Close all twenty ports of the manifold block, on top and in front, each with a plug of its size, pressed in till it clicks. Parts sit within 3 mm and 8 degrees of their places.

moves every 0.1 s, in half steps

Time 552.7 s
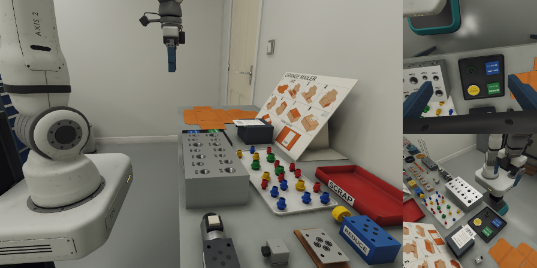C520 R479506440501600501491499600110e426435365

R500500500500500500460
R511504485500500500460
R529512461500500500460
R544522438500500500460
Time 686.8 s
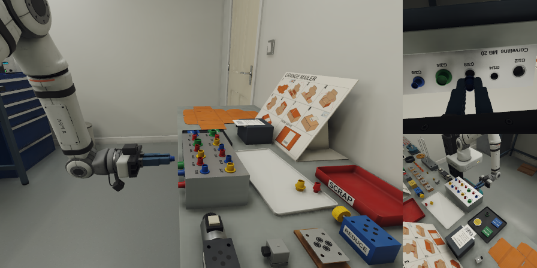C520 R482564385599500512488500599012e427478347

hold
R519498502
R535496503
R535498503
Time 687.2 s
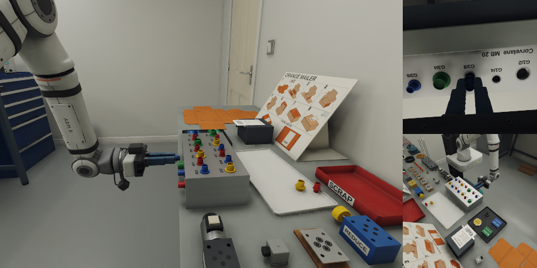C520 R486563386599500512488500599012e430477347

R525500503
R525500503
R529500504
R525500503
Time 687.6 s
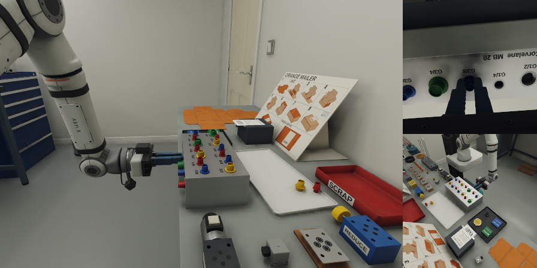C520 R491564387599500512488500599012e433477347

hold
hold
R509498502
R504498501500500500510
R502498502
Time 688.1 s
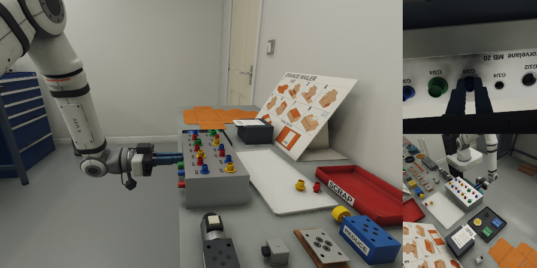C520 R491563387599500512488500599012e433477347

hold
hold
hold
hold
hold
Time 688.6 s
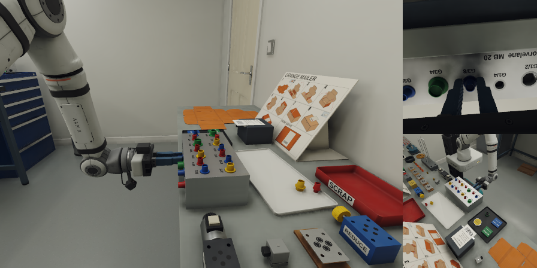C520 R491563386599500512488500599021e433477347

hold
R498500500
R477500497
R460492494500498502505
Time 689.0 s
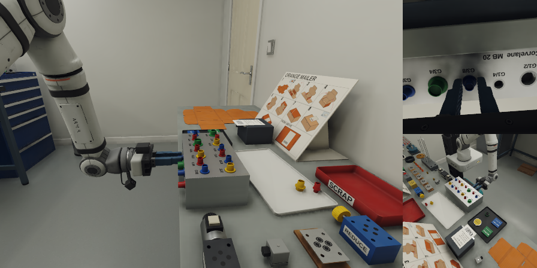C520 R490563387599500512488500599022e432477347

R472456485501490512500
R500422480499482525500
R539418471498480531500
R570436471498482531500
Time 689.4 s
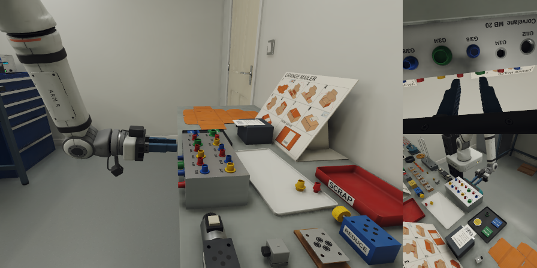C520 R489550382596515523477498597027e434458330

R589462469496484531500
R595478464497484533500
R594488462497482533500
R590492463497482533500
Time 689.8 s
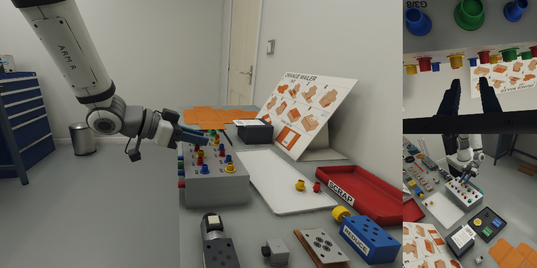C520 R510545375586538535465493594027e446445307

R589494465497484533500
R589494465499484533500
R587494467501484535500
R587496465499486535500
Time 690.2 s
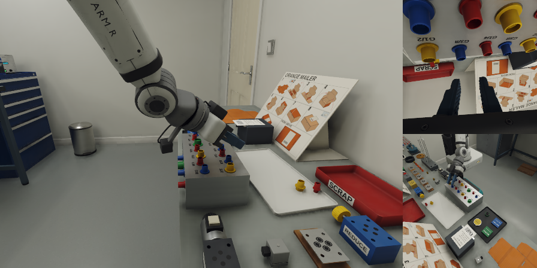C520 R527543369572555543457486589027e453440292

R589498465497488535500
R589498467497490535500
R585498468493496534500
R583500466490498531500
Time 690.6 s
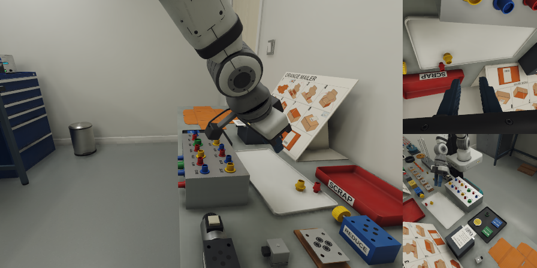C520 R548542361549575546455476586027e463442289

R584504464486502532500
R583506466484506532500
R578514473482508530500
R570520481480510529500
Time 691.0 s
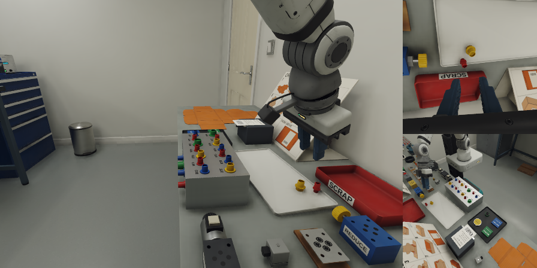C520 R567544354531589534464477590027e479449292

R556532494477512527500
R542542507477514525500
R529552522478514523500
R520560535478514523500
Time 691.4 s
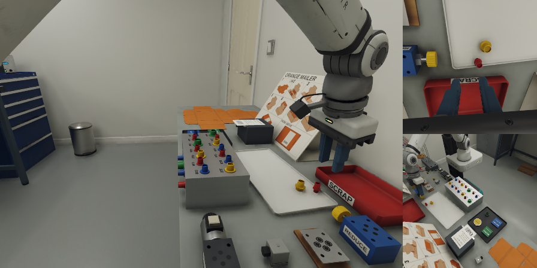C520 R577552355515598516477488596027e494463301

R508564539478514523500
R499562535478514523500
R495538524485510515500
R498514509
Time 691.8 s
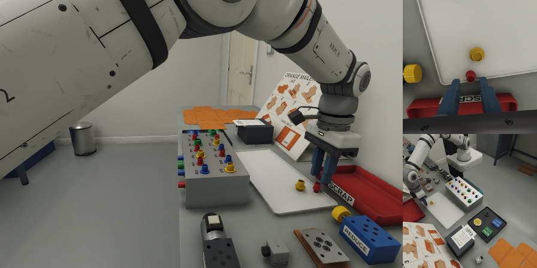C520 R578564362501600501487499599027e504481312

hold
hold
R500516502
R500532500
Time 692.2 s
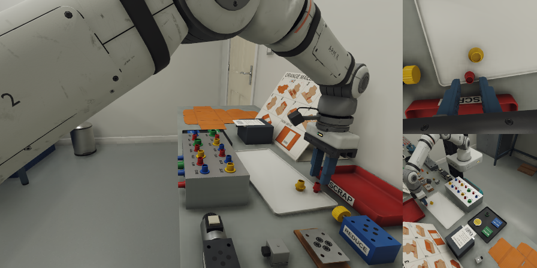C520 R577565363500600500488500599027e504481313

R500532500
R500520500
hold
R500502500
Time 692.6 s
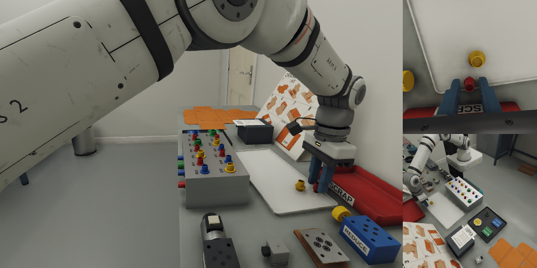C520 R578570363500600500487500599027e505483313

R500500500500500500473
hold
hold
hold
hold
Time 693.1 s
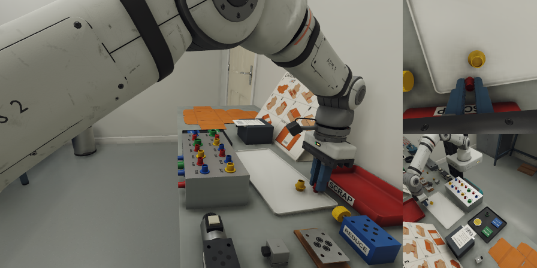C520 R578570363500600500487500599012e505483313

hold
R500496498502500500500
R493484487509498494500
R484468475516496488500
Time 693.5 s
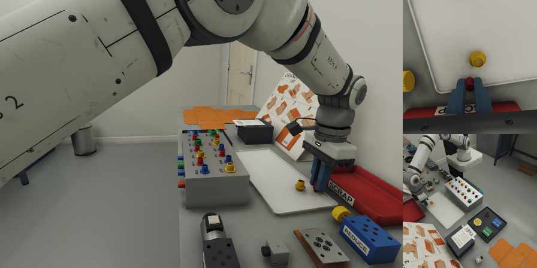C520 R577569362502600503487498599012e504480311

R481452467521494483500
R478450472524494479500
R461458492528494476500
R443470510527496474500
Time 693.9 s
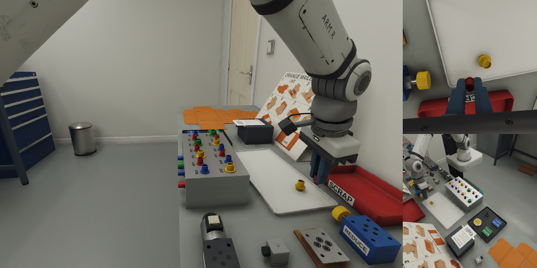C520 R571560357516596521481482596012e492461301

R426484528525496472500
R416492538525496472500
R411492543524498470500
R411488545520502469500
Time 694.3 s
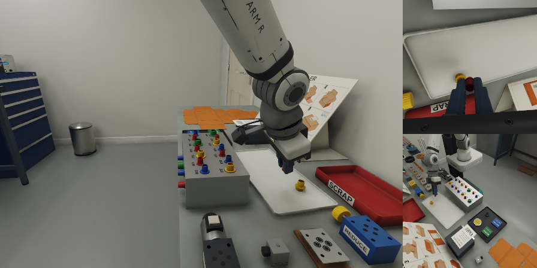C520 R553557364535585540473469591012e476450297

R416480546517504466500
R418470548513506465500
R420462546511508463500
R423458541507510464500
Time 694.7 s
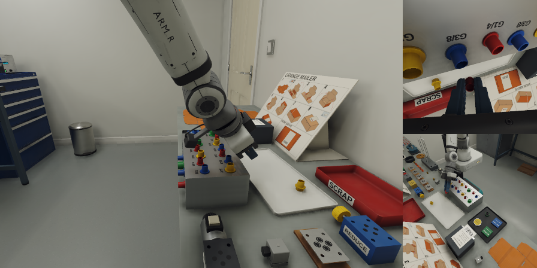C520 R535551373557568546469467589012e461444298

R423460541505510464500
R418468540503512465500
R412482537499514465500
R409494536497514466500
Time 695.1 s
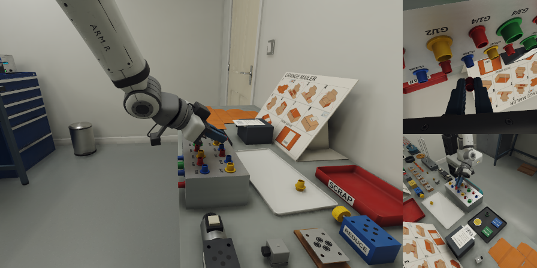C520 R517545381577549541469473591012e450444304

R407500536495514466500
R406504538495514466500
R406512538495514466500
R408524538493514467500
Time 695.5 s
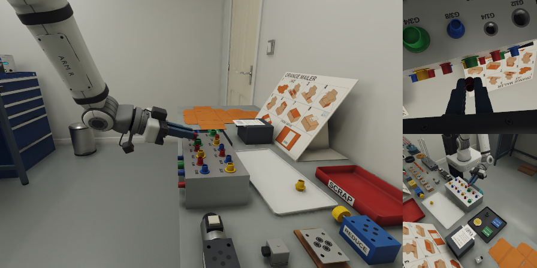C520 R496546389591530530474483595012e439452321

R416540536491514465500
R429556531491514465500
R460564523489516468500
R487558515490518471500
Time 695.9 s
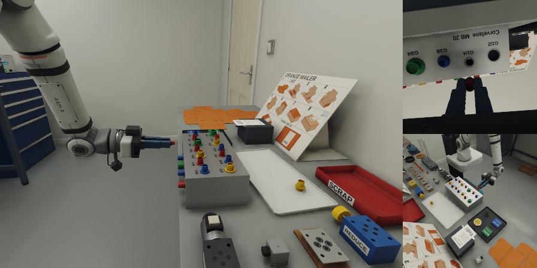C520 R481557396598507518482496598012e427471342

R501536506494512483500
hold
hold
R502498500500500500500
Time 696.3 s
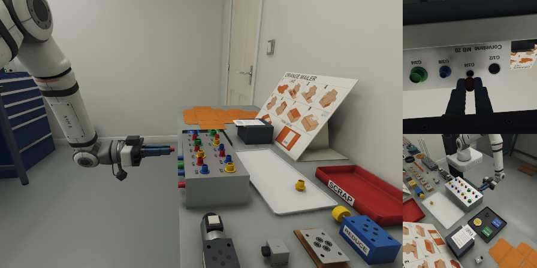C520 R481562396599500513487500599012e426479348

hold
R502500500
R519500502
R534498505
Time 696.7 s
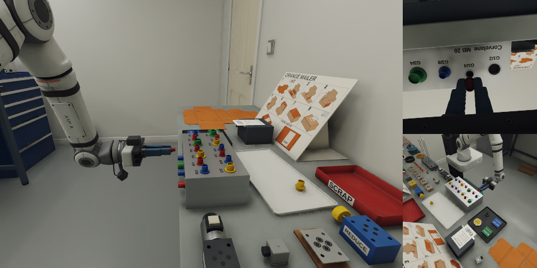C520 R482562397599500512488500599012e428480348

R533498503
R525500503
R525500503
R529500504
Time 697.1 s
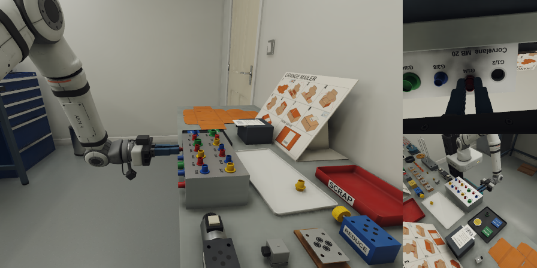C520 R488562397599500512488500599012e432480349

R523500503
hold
hold
R507500503
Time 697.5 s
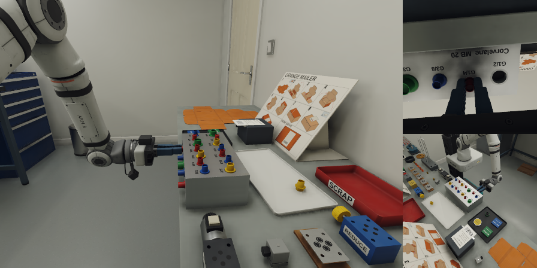C520 R490561397599500512488500599012e433480349

R502498502500500500510
hold
hold
hold
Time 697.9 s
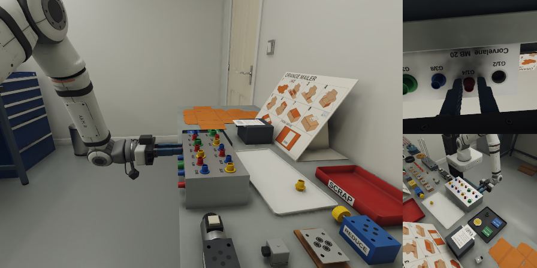C520 R490561398599500512488500599022e433480348

R496500499
R477500497
R460494494500498502508
R471460500503490514500
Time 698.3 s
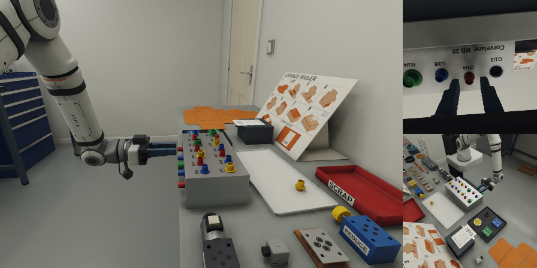C520 R485560397599502514486500599030e430479348

R499428506505484525500
R542424505509482531500
R575442505511482532500
R597464502509484533500
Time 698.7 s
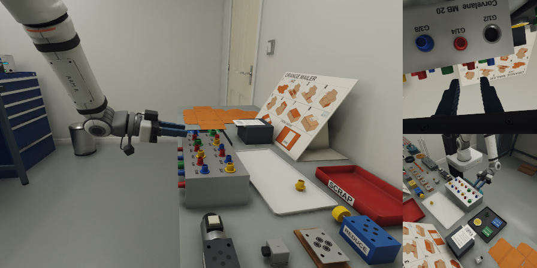C520 R496546398593523528474489596030e436460331

R603480495509484533500
R604494490509484531500
R601502485507484533500
R592504483507484533500
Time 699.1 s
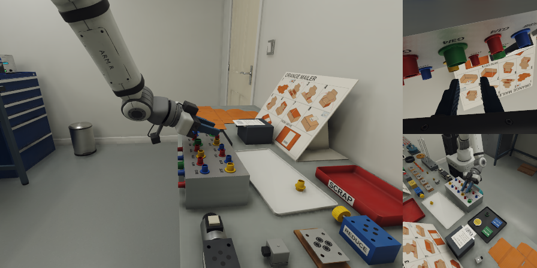C520 R518545396581542540467476592030e450451317

R585504478507482533500
R580506473505482534500
R577506467503484534500
R580512463501486535500
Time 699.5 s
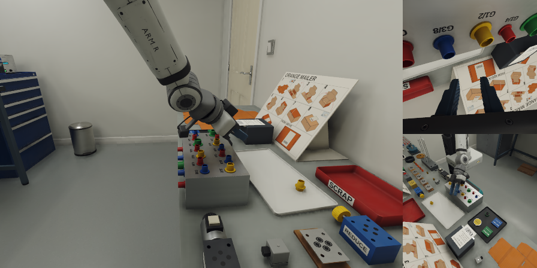C520 R536546390563559551463465586030e460448307

R584522460497488533500
R566526466495494526500
R541522481495496515500
R528520488494496511500
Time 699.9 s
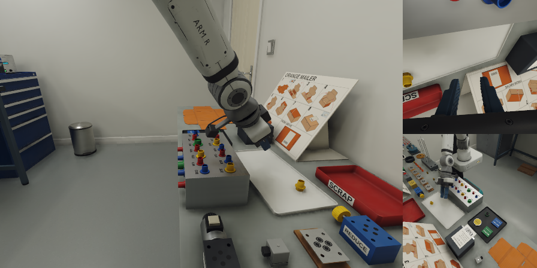C520 R548551385550570551465463586030e470450304

R530520486492498512500
R530518486494500511500
R534524487493500514500
R553542479484502522500
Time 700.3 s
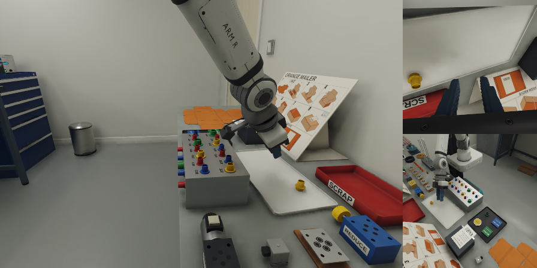C520 R556556382541578547469464588030e477453305

R565554468479502527500
R554552464475504528500
R534538466475504528500
R514518468475506526500
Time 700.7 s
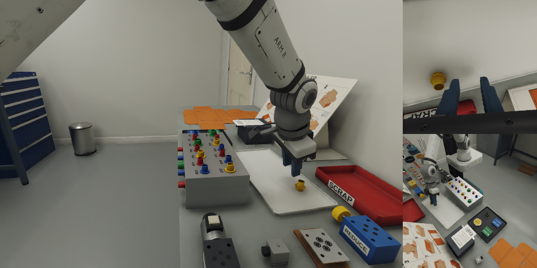C520 R566566374525592529478476594030e489463308

R502504469473506526500
R500492469473506526500
R506490468473506526500
R509492467472506524500
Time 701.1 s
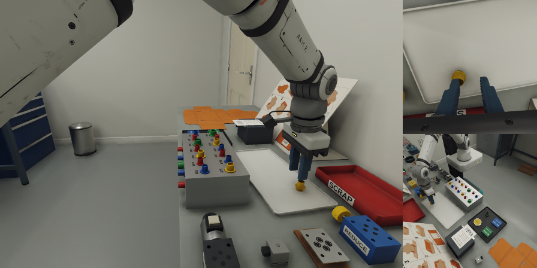C520 R567565368509599511485490598030e495469311

R508496472476506521500
R505498485
R501498496497500503500
hold
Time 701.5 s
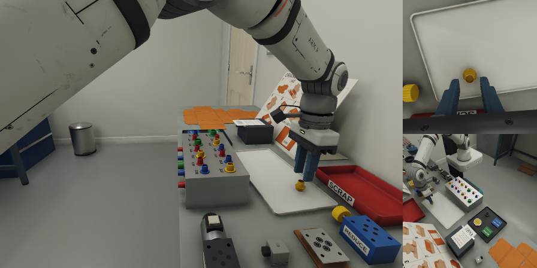C520 R568564365500600500488500599030e499475313

R500502500
hold
hold
R498500500
hold
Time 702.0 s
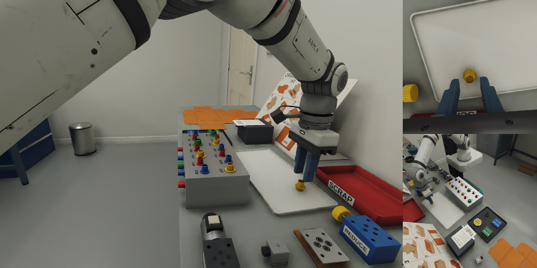C520 R568564365500600500487500599030e499475313

hold
R500518500
R500534498
R500532500
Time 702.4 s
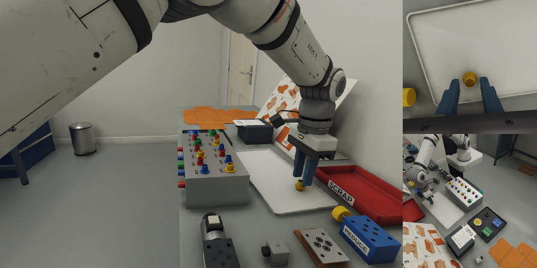C520 R568568365500600500487500599030e499476313

R500518500
R500508500
hold
hold
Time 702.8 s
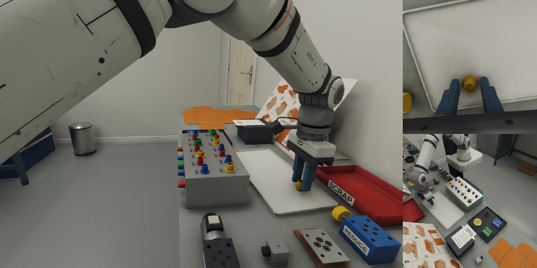C520 R568571365500600500487500599030e500477314

R500498500500500500470
hold
hold
hold
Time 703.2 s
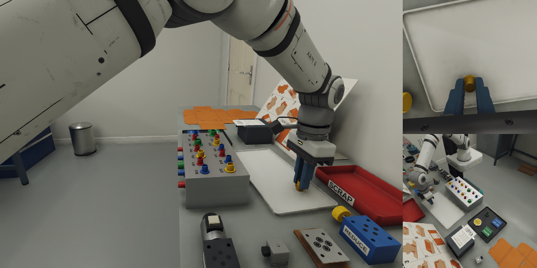C520 R568570365500600500487500599015e500477314

hold
hold
R498484498503500497500
R492456500510498490500
